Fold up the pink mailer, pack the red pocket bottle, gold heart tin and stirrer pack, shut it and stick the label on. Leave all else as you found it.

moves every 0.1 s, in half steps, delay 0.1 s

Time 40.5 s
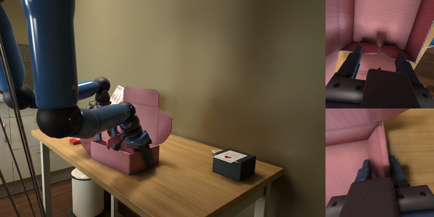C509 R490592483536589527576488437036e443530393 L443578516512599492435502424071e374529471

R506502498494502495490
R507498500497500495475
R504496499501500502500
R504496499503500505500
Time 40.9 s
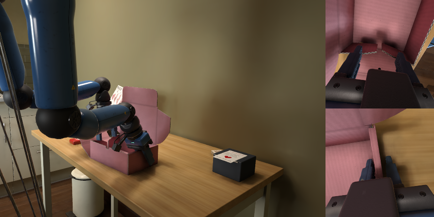C509 R492592482538589526576487436026e443530392 L443579516511599492435501424072e374529471

hold
R503504501499500498500 L501500502500500500500
R502506499
L503502501
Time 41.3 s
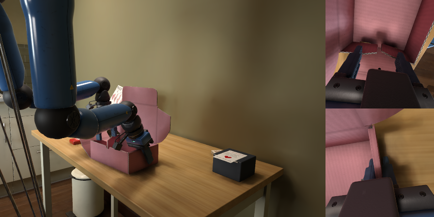C509 R491591483534590529577492436015e443530392 L443578516512599492435502424072e374529471

hold
hold
R507504493
R512506489
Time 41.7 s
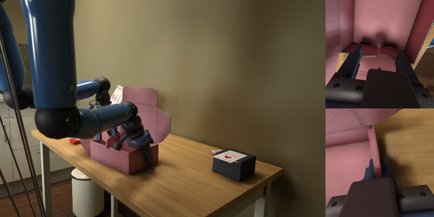C509 R491591483533590529577493436014e443530391 L443578516511599492435502424072e374529471

R510506490495502496500
R507504493498502497500
R505508494
R505514497494500495507
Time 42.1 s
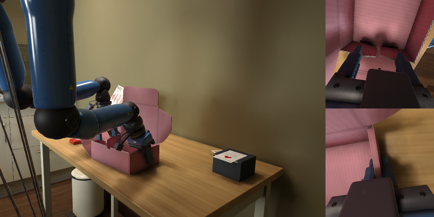C509 R492591482532590531576495436013e443530391 L443578516512599492435501424072e374529471

R503520498
R502524496
R502532496
R501538497
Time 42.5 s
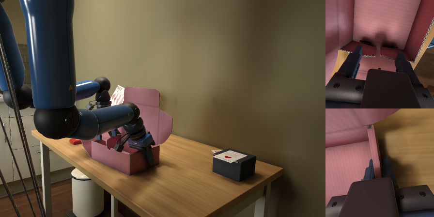C509 R493592482532590531576495436014e443530391 L443578515512599492435502424072e374529471

R502542496
R501544494
R502542496495500496500
hold
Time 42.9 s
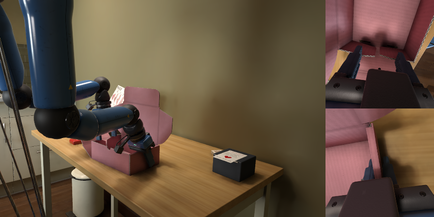C509 R493594482533590530576494435016e443530392 L443578515512599492435502424072e374529471

hold
R502528496496500498500 L502482506505500497500
R501518497498502501500 L498458508510496490488
R502514499 L486438512512476482500
